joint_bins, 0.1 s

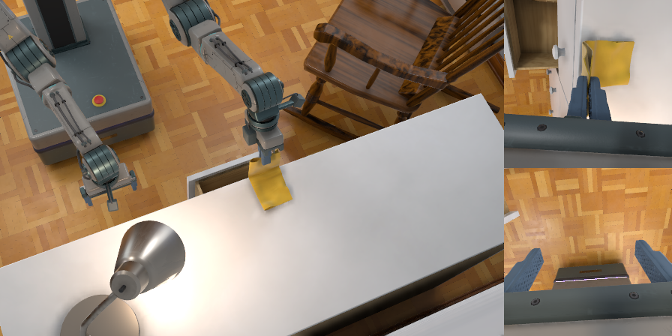R joints 41 -20 56 -15 -99 11, 692 -22 660, 0 0 -100, 0 -100 0, 110. L joints 63 8 57 6 -101 85, 832 333 910, 32 0 -95, 95 0 32, 3. Torso joints 611. Camera 1299 -22 2216, -32 22 -92, 39 92 9

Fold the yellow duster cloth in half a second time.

128 128 128 128 128 128 255 129 128 127 128 128 128 0 128
